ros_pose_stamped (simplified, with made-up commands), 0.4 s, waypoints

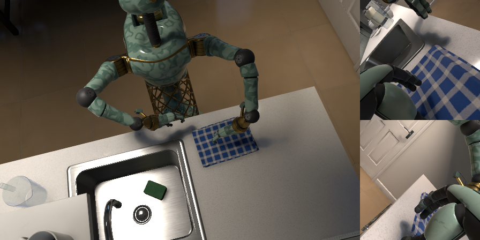R 315 -3 974, -3 34 -94, -8 94 34, 39, tips 12 13 104, 18 65 105, 4 65 105. L 428 185 950, 0 -1 -100, -6 100 -1, 76, tips 13 5 105, 18 -84 106, 3 -83 105. Camera 874 36 2182, -42 -1 -91, 21 97 -11
right_pose: {position: {x: 0.3150, y: -0.0026, z: 0.9741}, orientation: {x: 0.043, y: -0.984, z: -0.175, w: 0.007}}
right_gripper: {position: 0.0394}
right_thumb: {thumb_x: 0.0123, thumb_y: 0.0134, thumb_z: 0.1043}
right_index: {index_x: 0.0177, index_y: 0.0654, index_z: 0.1049}
right_middle: {middle_x: 0.0036, middle_y: 0.0655, middle_z: 0.1052}
left_pose: {position: {x: 0.4284, y: 0.1854, z: 0.9504}, orientation: {x: 0.030, y: -1.000, z: 0.005, w: 0.001}}
left_gripper: {position: 0.0760}
left_thumb: {thumb_x: 0.0128, thumb_y: 0.0052, thumb_z: 0.1047}
left_index: {index_x: 0.0177, index_y: -0.0836, index_z: 0.1056}
left_middle: {middle_x: 0.0035, middle_y: -0.0833, middle_z: 0.1052}

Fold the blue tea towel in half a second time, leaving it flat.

right_pose: {position: {x: 0.3154, y: -0.0022, z: 0.9741}, orientation: {x: 0.042, y: -0.984, z: -0.174, w: 0.008}}
right_gripper: {position: 0.0397}
right_thumb: {thumb_x: 0.0124, thumb_y: 0.0132, thumb_z: 0.1043}
right_index: {index_x: 0.0176, index_y: 0.0655, index_z: 0.1049}
right_middle: {middle_x: 0.0036, middle_y: 0.0655, middle_z: 0.1051}
left_pose: {position: {x: 0.4288, y: 0.1818, z: 0.9413}, orientation: {x: 0.030, y: -1.000, z: 0.007, w: -0.001}}
left_thumb: {thumb_x: 0.0129, thumb_y: 0.0052, thumb_z: 0.1047}
left_index: {index_x: 0.0176, index_y: -0.0835, index_z: 0.1056}
left_middle: {middle_x: 0.0035, middle_y: -0.0835, middle_z: 0.1052}
